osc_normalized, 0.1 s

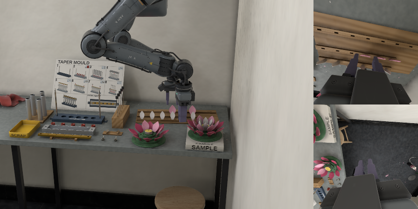R 140 -250 242, 0 0 -100, 0 -100 0, 15. L 196 346 87, 0 -2 -100, 99 -14 1, 43. Base. Camera -158 -1797 898, 11 93 -36, 99 -12 1

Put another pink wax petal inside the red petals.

[0.000, 0.000, 0.000, 0.000, 0.000, 0.000, 0.68, -0.001, -0.010, -0.057, 0.000, 0.000, 0.000, 0.08, 0.000, 0.000, 0.000]
